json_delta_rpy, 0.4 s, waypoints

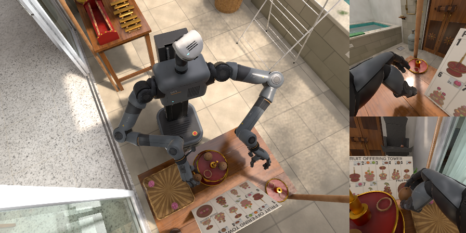R 572 -72 232, 33 49 -81, 92 -34 17, 36, tips 17 20 123, 26 73 124, 6 73 124, -13 42 56. L 613 309 163, 53 -21 -82, -36 -93 0, 57, tips 17 -10 124, 27 -83 125, 6 -83 125, -13 -40 66. Base. Camera 616 -182 1335, -36 8 -93, 28 96 -3

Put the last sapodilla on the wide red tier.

{"right": {"position": {"x": -8.4, "y": 55.9, "z": 15.6}, "rotation": {"roll": 0.3, "pitch": -0.2, "yaw": 7.0}, "grip": 0.22, "thumb": {"thumb_x": 1.0, "thumb_y": 10.9, "thumb_z": -1.8}, "index": {"index_x": -0.9, "index_y": -5.7, "index_z": -0.9}, "middle": {"middle_x": 0.0, "middle_y": -4.7, "middle_z": -1.1}, "ring": {"ring_x": 0.1, "ring_y": 0.0, "ring_z": -0.1}}, "left": {"position": {"x": -0.1, "y": -0.1, "z": 0.0}, "thumb": {"thumb_x": 0.1, "thumb_y": -0.7, "thumb_z": 0.0}, "index": {"index_x": 0.3, "index_y": 0.7, "index_z": 0.0}, "middle": {"middle_x": 0.0, "middle_y": 0.7, "middle_z": 0.0}, "ring": {"ring_x": 0.0, "ring_y": 0.0, "ring_z": 0.1}}}
